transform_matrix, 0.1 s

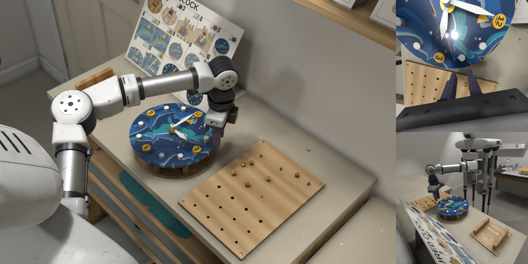R 800 28 85, 0 0 -100, 96 28 0, 24. Base. Camera 23 -420 1020, 58 39 -72, 57 -82 2
matrix: -0.282 0.959 -0.002 0.800 0.959 0.282 0.002 0.028 0.003 -0.001 -1.000 0.085; gripper: 0.024
base: 0.000 0.000 0.000

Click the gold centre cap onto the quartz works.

matrix: -0.324 0.946 0.003 0.814 0.946 0.324 -0.005 -0.027 -0.005 0.001 -1.000 0.057
